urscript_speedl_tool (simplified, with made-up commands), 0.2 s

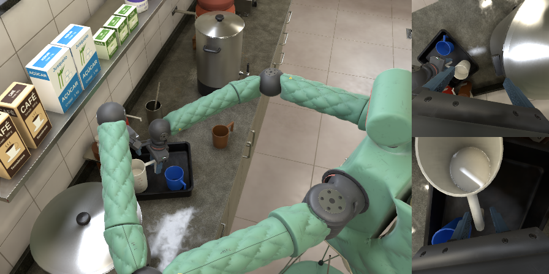R -221 1279 998, -17 98 -11, -53 0 85, 44. L -282 994 802, 0 100 0, -74 0 -67, 110. Camera 2257, 0 74 67, 100 0 0

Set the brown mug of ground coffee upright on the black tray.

right: speedl(in_tool([0.030, -0.002, -0.180, 0.00, 0.00, 0.00]), a=5)
right: rq_move(154)
left: speedl(in_tool([0.000, 0.000, 0.000, 0.00, 0.00, 0.00]), a=5)
left: rq_move(0)
